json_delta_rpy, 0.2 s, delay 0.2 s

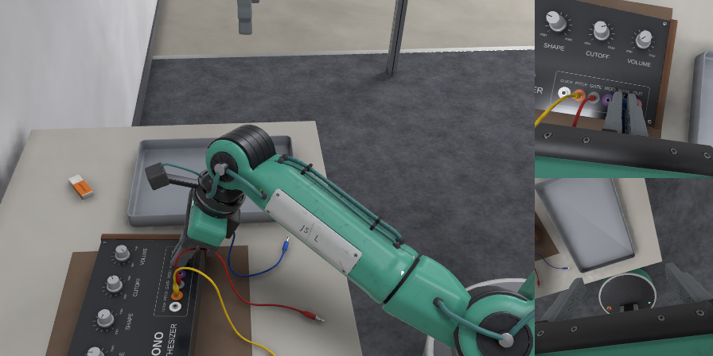R 712 -91 303, 0 0 -100, 0 -100 0, 110. L 781 252 70, 45 4 -89, 9 -100 0, 7. Camera 601 846 732, 7 -76 -64, -100 -9 0

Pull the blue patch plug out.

{"right": {"position": {"x": -0.2, "y": 0.0, "z": 0.0}}, "left": {"position": {"x": -0.2, "y": 0.0, "z": 0.0}, "grip": 0.20}}
